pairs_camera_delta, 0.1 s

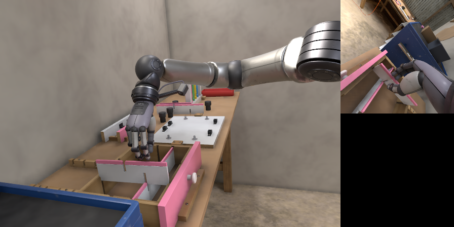R -53 88 549, 10 95 29, -32 31 -89, 19, tips 12 24 105, 20 55 106, 5 55 105, -9 34 55. Base. Camera 1135, -10 -96 -27

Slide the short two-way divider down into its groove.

position x=+1 y=+6 z=+1 grip=+1 thumb thumb_x=+0 thumb_y=-1 thumb_z=+0 index index_x=+0 index_y=+0 index_z=+0 middle middle_x=+0 middle_y=+0 middle_z=+0 ring ring_x=+0 ring_y=+0 ring_z=-1 | base forward=+0 left=+0 turn_left=+0.0
